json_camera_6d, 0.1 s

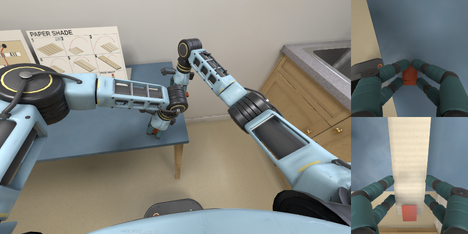R 2 -116 664, -23 60 77, -15 -80 58, 45, tips 19 -30 131, 19 31 131, -19 31 131, -19 -31 131. L -95 52 580, -43 47 77, 15 -80 58, 2, tips 19 11 128, 19 -7 127, -19 -18 130, -19 19 130. Base. Camera 1406, 0 -59 -81
{"right": {"position": [0.002, -0.116, 0.664], "rotation": [-0.962, -0.021, -0.272, -0.146, -0.803, 0.578], "gripper": 0.045, "thumb": [0.019, -0.030, 0.131], "index": [0.019, 0.031, 0.131], "middle": [-0.019, 0.031, 0.131], "ring": [-0.019, -0.031, 0.131]}, "left": {"position": [-0.095, 0.052, 0.580], "rotation": [-0.888, -0.368, -0.274, 0.154, -0.801, 0.578], "gripper": 0.002, "thumb": [0.019, 0.011, 0.128], "index": [0.019, -0.007, 0.127], "middle": [-0.019, -0.018, 0.130], "ring": [-0.019, 0.019, 0.130]}, "base": [0.000, 0.000, 0.000]}

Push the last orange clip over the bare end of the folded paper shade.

{"right": {"position": [0.002, -0.116, 0.664], "rotation": [-0.962, -0.020, -0.271, -0.146, -0.803, 0.578], "gripper": 0.031, "thumb": [0.019, -0.026, 0.130], "index": [0.019, 0.024, 0.130], "middle": [-0.019, 0.024, 0.129], "ring": [-0.019, -0.024, 0.130]}, "left": {"position": [-0.121, 0.052, 0.581], "rotation": [-0.788, -0.606, -0.110, 0.475, -0.711, 0.518], "gripper": 0.001, "thumb": [0.019, 0.011, 0.128], "index": [0.019, -0.007, 0.127], "middle": [-0.019, -0.006, 0.127], "ring": [-0.019, 0.008, 0.127]}, "base": [0.000, 0.000, 0.000]}
